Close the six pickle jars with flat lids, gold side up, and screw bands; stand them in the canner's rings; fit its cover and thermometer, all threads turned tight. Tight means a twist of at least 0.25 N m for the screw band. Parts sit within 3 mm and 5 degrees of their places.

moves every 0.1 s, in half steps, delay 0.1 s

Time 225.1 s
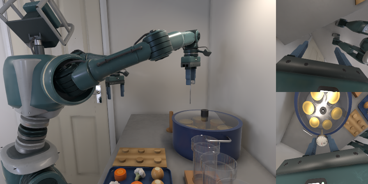C510 R567525437500600500431500427036e517485383 L466546487500600500431500428090e400483524

R545486421
R530492447
R516496473
hold
hold
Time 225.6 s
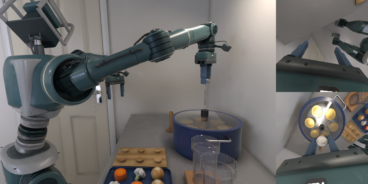C510 R574522424500600500431500427036e517485379 L466546487500600500431500428090e400483524

hold
hold
hold
R500500503
hold
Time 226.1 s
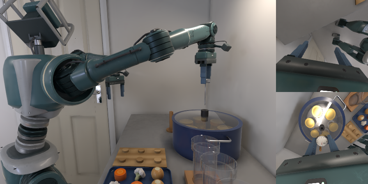C510 R574522424500600500431500427036e517485379 L466546487500600500431500428090e400483524

hold
hold
R500518500
R500536500
R500540500
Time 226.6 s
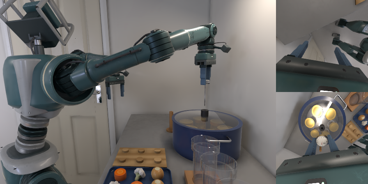C510 R574526425500600500431500427036e517487378 L466546487500600500431500428090e400483524

R500530500
R498524501
R500524500
R500538500e502508493
R500554500e502512490
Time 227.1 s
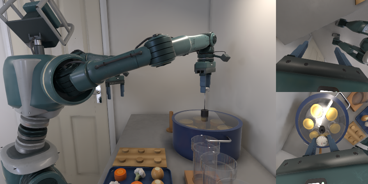C510 R574535425500600500431500427036e518490376 L466546487500600500431500428090e400483524

R500562500
R500564500
R500564500
R500560500
R501544502
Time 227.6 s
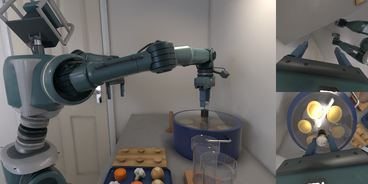C510 R574551425500600500431500427036e519495374 L466546487500600500431500428090e400483524

R501528502
R500512500
hold
hold
R500500500
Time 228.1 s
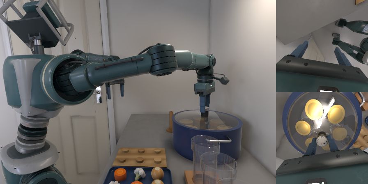C510 R574554425500600500431500427036e519496374 L466546487500600500431500428090e400483524

R502498499
hold
R502500499500500500522
hold
hold
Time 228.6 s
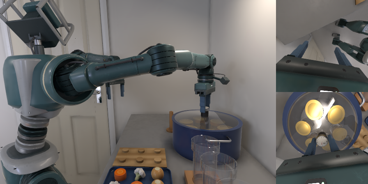C510 R574554424500600500431500427048e519497374 L466546487500600500431500428090e400483524

hold
hold
hold
R500498500
R497484500
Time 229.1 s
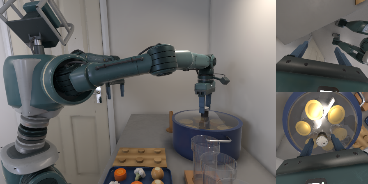C510 R574554424500600500431500427058e519496374 L466546487500600500431500428090e400483524

R491466502
R470444499
R446432496
R422442496
R411462496
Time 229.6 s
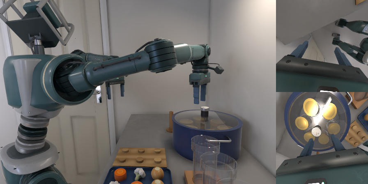C510 R564541424501600500431500427058e517493366 L466546487500600500431500428090e400483524

R424478498
R448486498
R473494500
hold
R499502498
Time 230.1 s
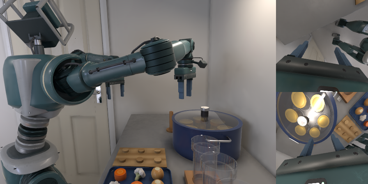C510 R552537424500600500431500427058e515495360 L466546487500600500431500428090e400483524

hold
hold
hold
hold
hold
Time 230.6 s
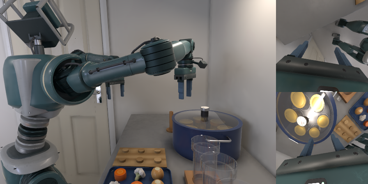C510 R552538424500600500431500427058e515495360 L466546487500600500431500428090e400483524

hold
hold
hold
hold
hold
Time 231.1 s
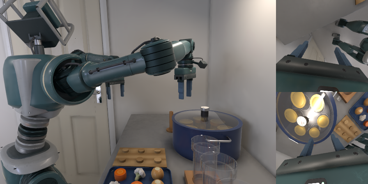C510 R552538424500600500431500427058e515495360 L466546487500600500431500428090e400483524

hold
hold
hold
hold
hold
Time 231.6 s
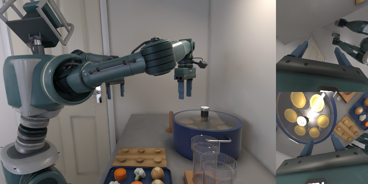C510 R552538424500600500431500427058e515495360 L466546487500600500431500428090e400483524

done
